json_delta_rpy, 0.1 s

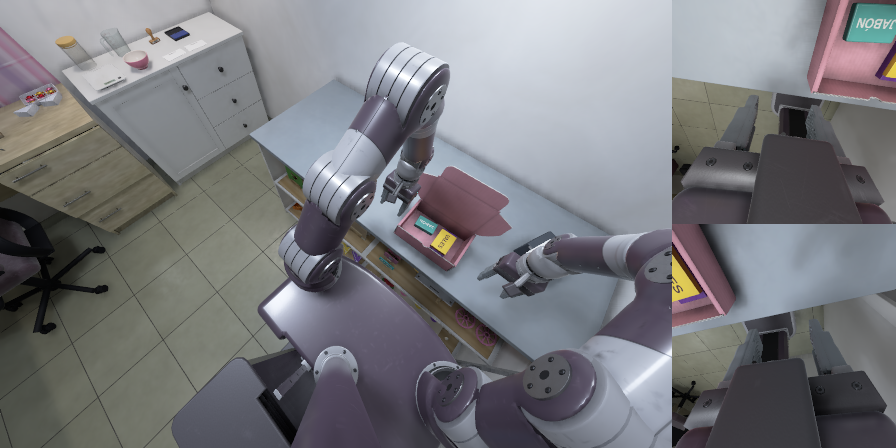R 397 -183 138, -10 0 -100, -1 -100 0, 60. L 400 184 142, -9 -1 -100, 1 -100 1, 61. Base. Camera -12 43 787, 32 32 -89, 70 -71 0

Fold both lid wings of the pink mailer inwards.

{"base": {"forward": 1.3, "left": -2.7, "turn_left": 0.8}}
